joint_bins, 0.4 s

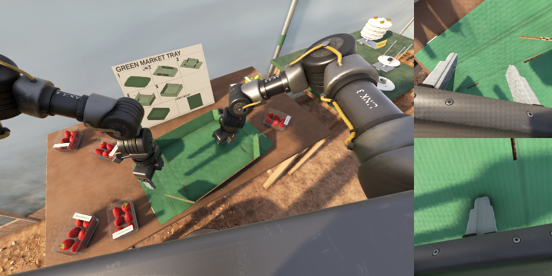R joints 89 20 -126 97 -46 -15 -40, 534 -160 17, 20 8 -98, 41 -91 1, 0. L joints 94 16 -120 118 -61 -6 78, 392 127 74, -6 -2 -100, 94 -35 -5, 77. Torso joints 823. Base. Camera 117 -13 659, 57 -10 -82, -18 -98 0

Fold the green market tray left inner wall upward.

127 128 128 127 129 128 128 0 137 137 118 151 133 109 38 153 129 128 128 128
